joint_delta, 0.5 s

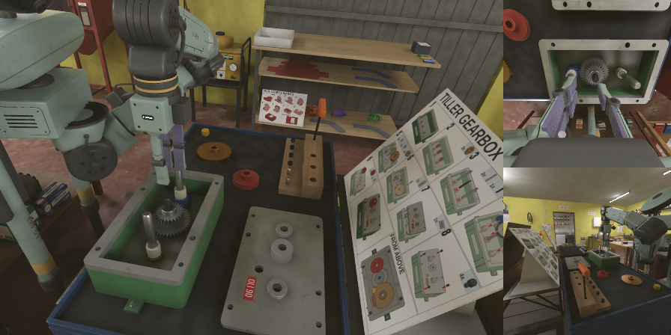R joints -31 120 49 113 44 109 93, 456 -198 155, 0 0 -100, -24 -97 0, 36. Torso joints 600. Base. Camera 558 -651 480, 9 81 -58, 100 -7 6

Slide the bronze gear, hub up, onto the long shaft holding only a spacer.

R304412437558506562611503 B500500500
